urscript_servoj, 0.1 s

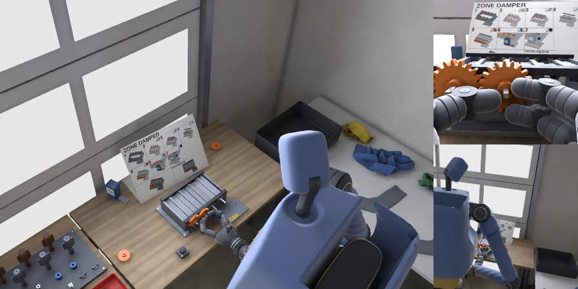R joints -16 33 -51 113 62 2 107, 542 -211 58, 100 -7 4, -7 -100 -5, 6, tips 0 -16 159, 15 15 161, -15 10 160. Torso joints 900. Base. Camera -164 689 1736, 42 -55 -72, -76 -64 5
servoj([-0.2837, 0.5762, -0.8869, 1.9707, 1.0788, 0.0430, 1.8680])
rq_move(244)
set_thumb([0.000, -0.016, 0.159])
set_index([0.015, 0.015, 0.161])
set_middle([-0.015, 0.010, 0.160])
set_torso([0.900])
set_base([0.000, 0.000, 0.0000])

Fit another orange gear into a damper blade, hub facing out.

servoj([-0.2808, 0.5739, -0.8837, 1.9706, 1.0741, 0.0352, 1.8769])
rq_move(249)
set_thumb([0.000, -0.015, 0.158])
set_index([0.015, 0.012, 0.159])
set_middle([-0.015, 0.010, 0.159])
